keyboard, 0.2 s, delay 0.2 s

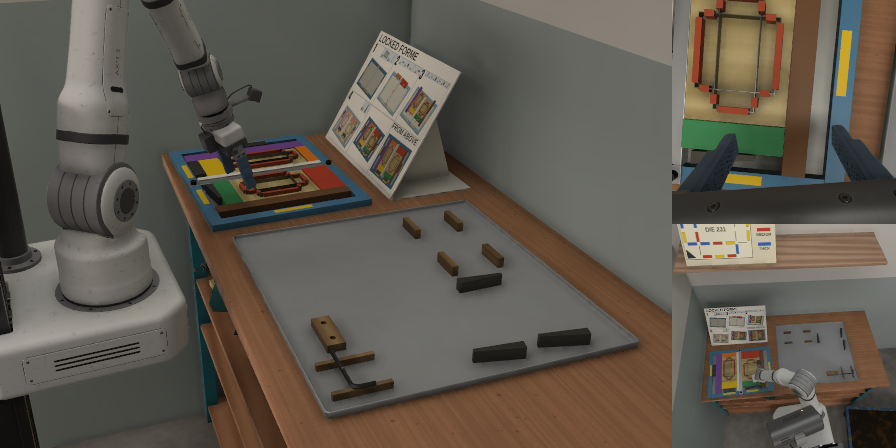R -200 610 1509, 25 96 15, 52 0 -86, 88. Base. Camera 692, 0 43 90, 100 1 0

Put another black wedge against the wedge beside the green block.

> d35 r1 s33 k1 q4 j1
